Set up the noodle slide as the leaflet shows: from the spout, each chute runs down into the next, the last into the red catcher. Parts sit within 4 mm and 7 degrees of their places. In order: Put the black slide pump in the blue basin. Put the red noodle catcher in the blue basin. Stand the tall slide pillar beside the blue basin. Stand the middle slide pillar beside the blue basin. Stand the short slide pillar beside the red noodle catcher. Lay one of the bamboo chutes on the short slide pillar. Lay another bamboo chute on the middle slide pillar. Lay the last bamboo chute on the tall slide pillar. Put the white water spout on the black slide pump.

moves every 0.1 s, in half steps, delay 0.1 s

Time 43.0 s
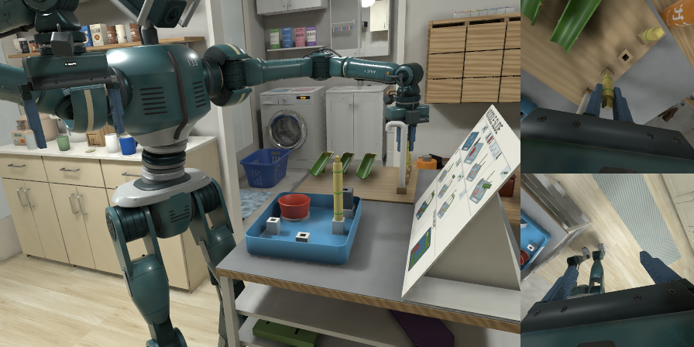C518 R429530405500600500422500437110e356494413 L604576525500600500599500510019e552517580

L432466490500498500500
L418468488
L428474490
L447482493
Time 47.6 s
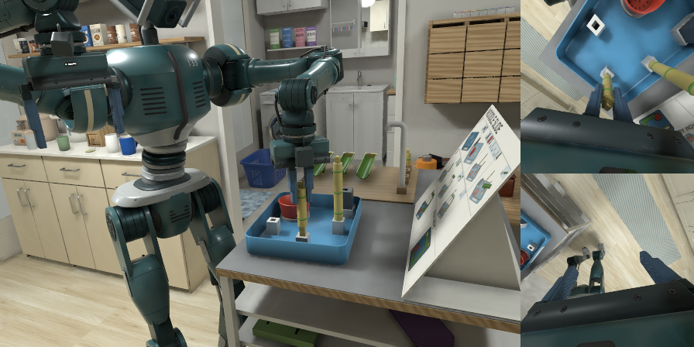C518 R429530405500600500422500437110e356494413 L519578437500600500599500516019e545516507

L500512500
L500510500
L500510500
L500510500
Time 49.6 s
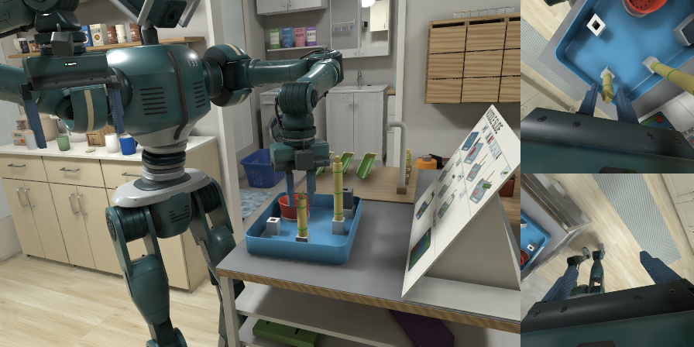C518 R429530405500600500422500437110e356494413 L519576437500600500599500516031e545515507

L504450509500498500500
L510464528500494500500
L521482554500490500509
L532490580500486500500e536484578
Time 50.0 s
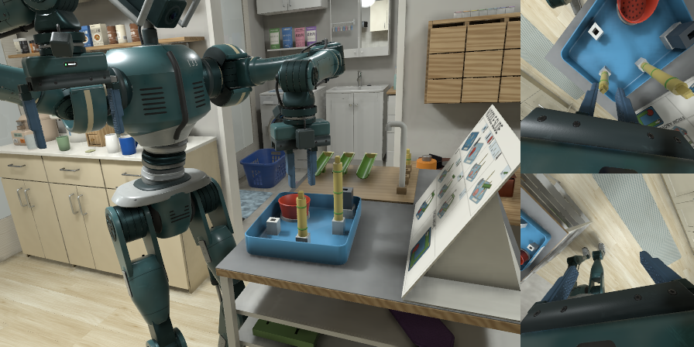C518 R429530405500600500422500437110e356494413 L521568443500600500598500520036e548511513

L537494595502482499500
L537496601502480499500
L539500601500480500500
L540500603501480502500
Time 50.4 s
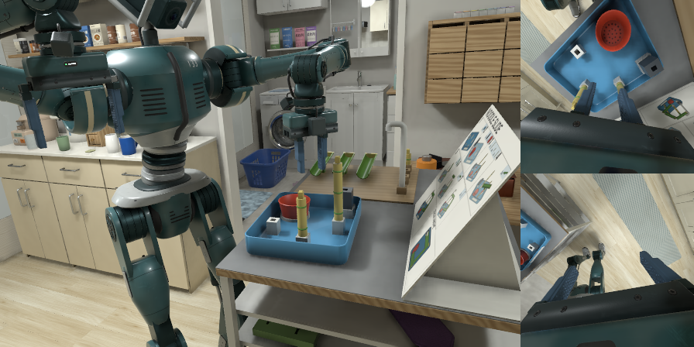C518 R429530405500600500422500437110e356494413 L530567463500600499594500534040e556510534

L541500604503480501500
L540500603502482499500
L542500602502482499500
L544500601502480499500e486504613
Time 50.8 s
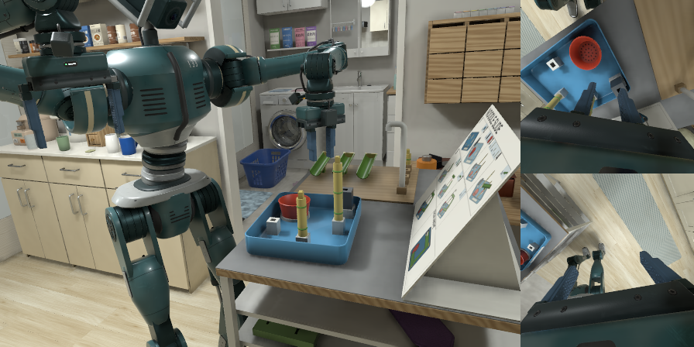C518 R429530405500600500422500437110e356494413 L539568485500600499588500547040e557512559

L547502597502480499500
L554504594502480499500
L561506591503480501500
L565508585501480502500
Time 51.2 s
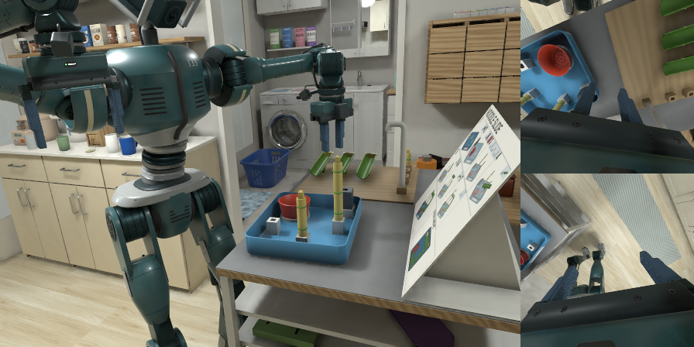C518 R429530405500600500422500437110e356494413 L551568505500600500581500559040e552515581

L573510582502480499500
L579512577502480499500
L582514569502480499500
L586516563502480499500
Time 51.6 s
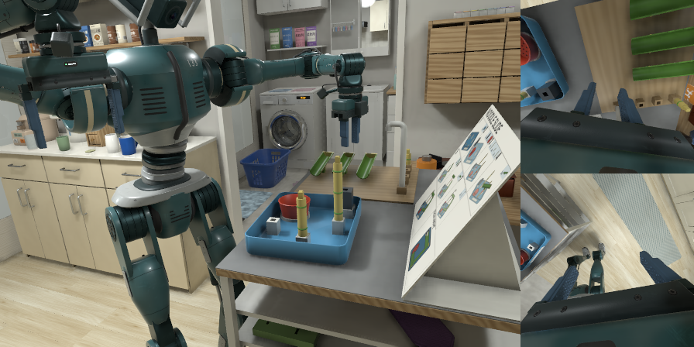C518 R429530405500600500422500437110e356494413 L570571523499600500569501572040e545518593

L589516559501482497500
L591516559499482498500
L591516559500480500500
L590516557502480499500
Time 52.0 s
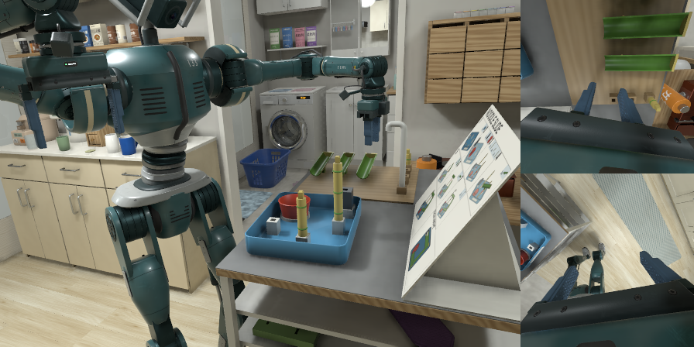C518 R429530405500600500422500437110e356494413 L590575536499600500558501581040e544518595

L592516556502482499500
L590518557499482498500
L587520556499482498500
L584522553501482497500e524496465
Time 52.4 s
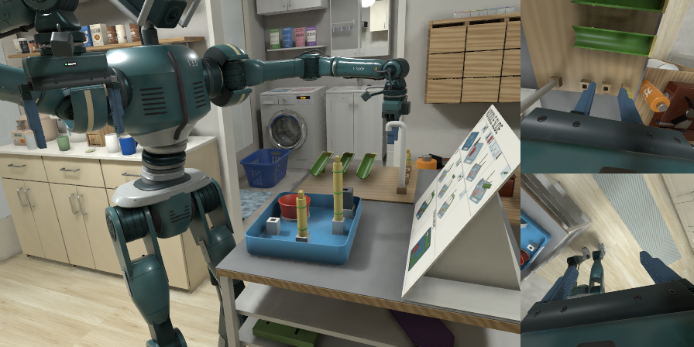C518 R429530405500600500422500437110e356494413 L609579547499600499547501588040e546519591

L568522540502486499500e523496464
L546522526502490499500e520498470
L525518513e512502482
Le504502494
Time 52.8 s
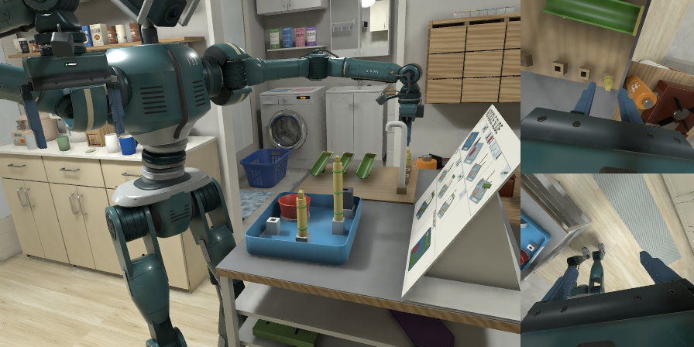C518 R429530405500600500422500437110e356493413 L618583553499600500541500591040e550518584

L502502499499500498500
hold
L500500500
L502508499
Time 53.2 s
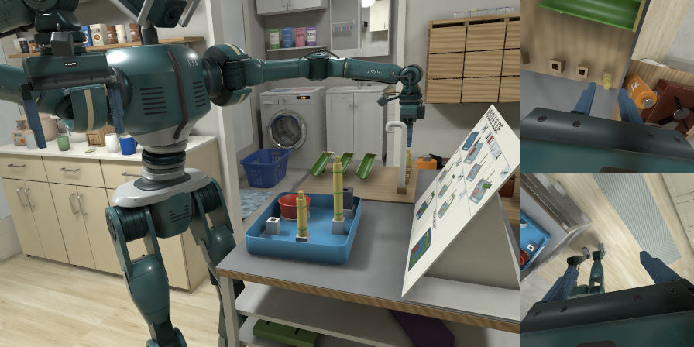C518 R429530405500600500422500437110e356494413 L618583552500600500541501591040e550518584

L504520498
L503538497
L501554497
L500556500
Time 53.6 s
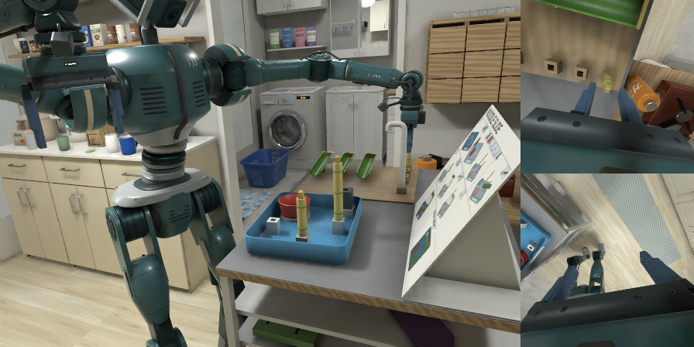C518 R429530405500600500422500437110e356494413 L618592552499600500541500591040e551520582

L499542503
L498524501499500498500
L500510500
hold
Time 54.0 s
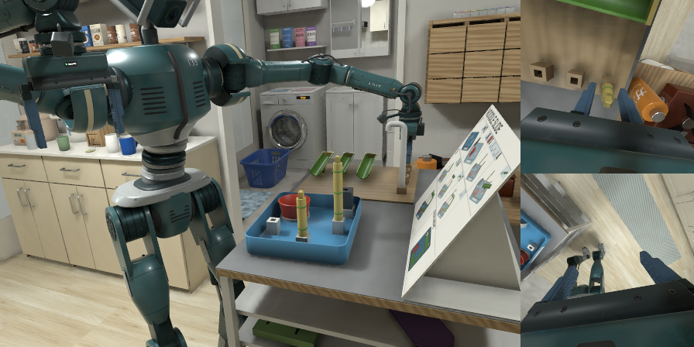C518 R429530405500600500422500437110e356494413 L618597552500600500541500591040e551522582

hold
L500500500500500500460
hold
hold
hold
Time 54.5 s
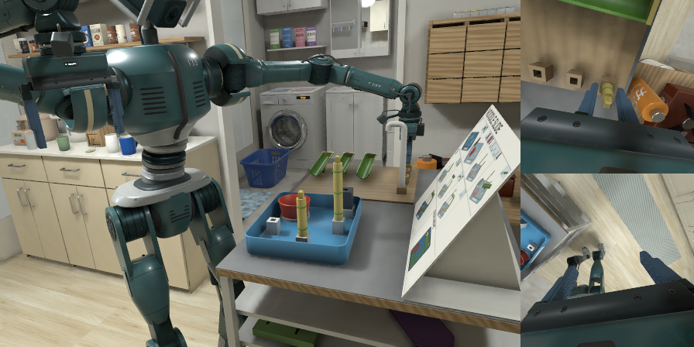C518 R429530405500600500422500437110e356494413 L618597552500600499541500591020e551522582

hold
hold
hold
hold
L500488500
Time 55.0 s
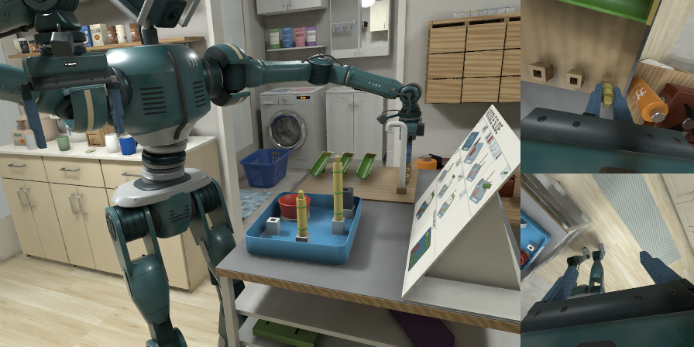C518 R429530405500600500422500437110e356494413 L618597552500600500541500591019e551522582

L500476500
L499464498
L498454496
L489442490
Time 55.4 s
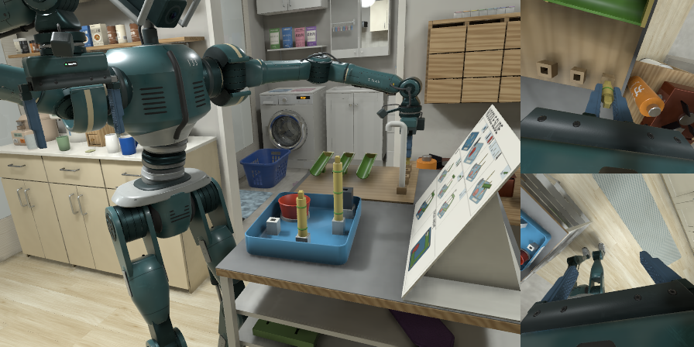C518 R429530405500600500422500437110e356494413 L618589552500600499541500591019e551520583

L472438480
L445446463500498500500
L423462448
L410480439
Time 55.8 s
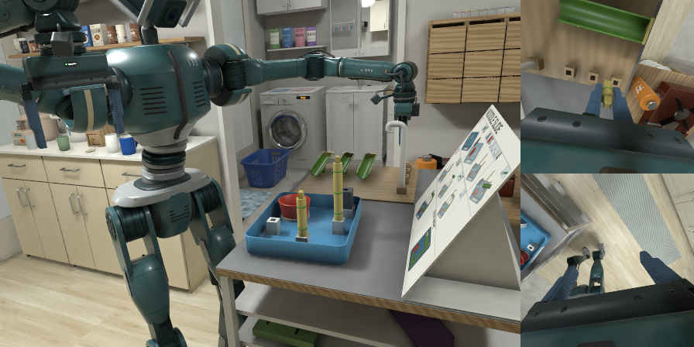C518 R429530405500600500422500437110e356494413 L607578545501600500540500591019e547518591

L407492436501498502500
L404500435
L405502437
L404502435
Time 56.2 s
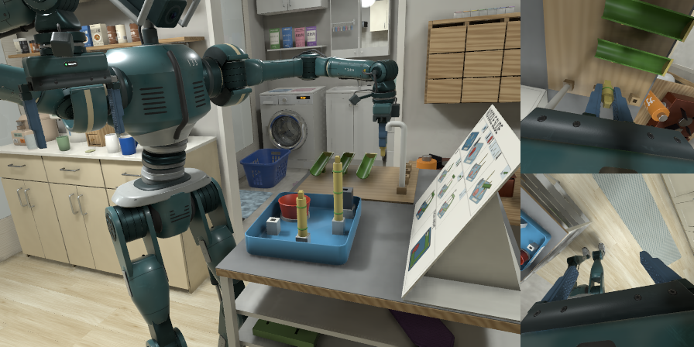C518 R429530405500600500422500437110e356494413 L587577532501600500540499592019e544518594

L404502435499498503500
L404502435
L403502433
Re498500501 L404500435e521490467
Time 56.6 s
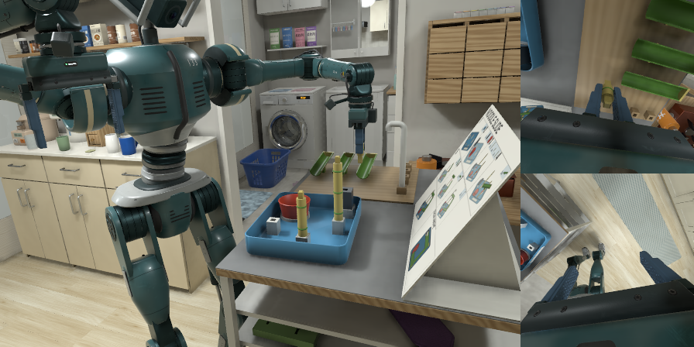C518 R429530405500600500422500437110e356493413 L563577517501600501539499592019e546518591

L404500435498498501500
L406498434498498501500
L404502435
L408502433
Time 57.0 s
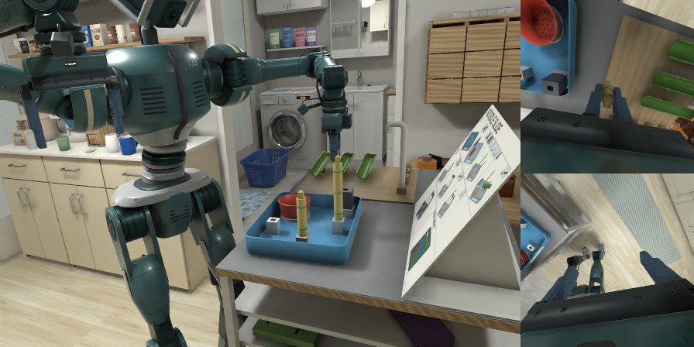C518 R429530405500600500422500437110e356493413 L546577505501600500538499593019e552516580

L408504429499498503500e531486410
L411504425e528488399
L416504423e521492388
L422508421e513496383
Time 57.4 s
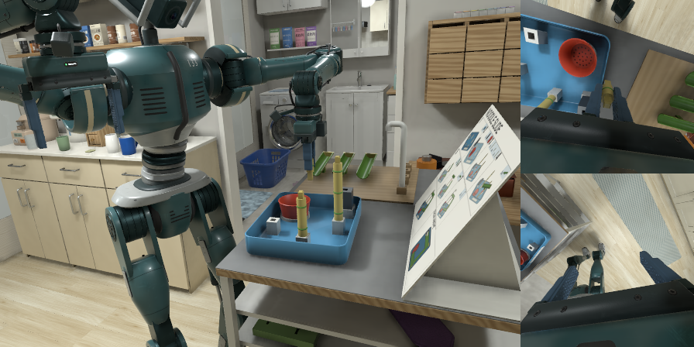C518 R429530405500600500422500437110e356493413 L527578490500600500537499593019e558514558

L431510421
L449508433500498500500
L465506450
L473508457
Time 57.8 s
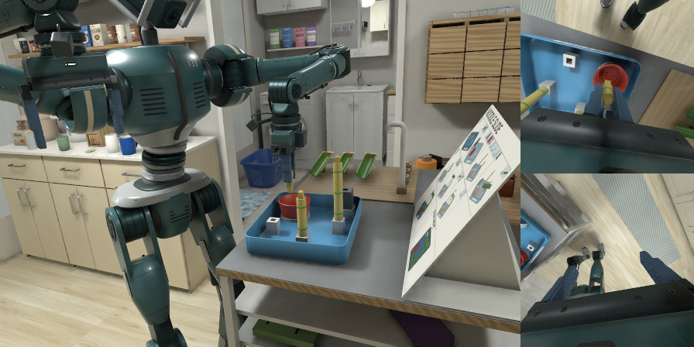C518 R429530405500600500422500437110e356494413 L515580476501600501536499593019e557515537

L473508453498500501500
L465514439
L456520430
L464522442500498500500
